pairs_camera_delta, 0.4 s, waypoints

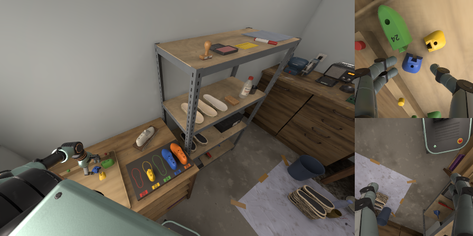R 309 559 493, 10 71 69, -87 -28 41, 126, tips 0 -75 146, 12 74 147, -12 74 147. L -533 316 810, 1 68 73, 6 73 -68, 59, tips 0 39 145, 12 -38 147, -12 -37 146. Base. Camera 1680, 0 -70 -72

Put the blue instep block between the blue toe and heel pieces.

R: position x=+0 y=+0 z=+0 index index_x=+0 index_y=+0 index_z=+0 middle middle_x=+0 middle_y=+0 middle_z=+0 | L: position x=-3 y=+17 z=+18 rotation rx=+0.0 ry=+0.3 rz=+1.1 grip=-7 thumb thumb_x=+0 thumb_y=-5 thumb_z=+0 index index_x=+0 index_y=+5 index_z=+0 middle middle_x=+0 middle_y=+4 middle_z=+0 | base forward=+0 left=+0 turn_left=+0.0
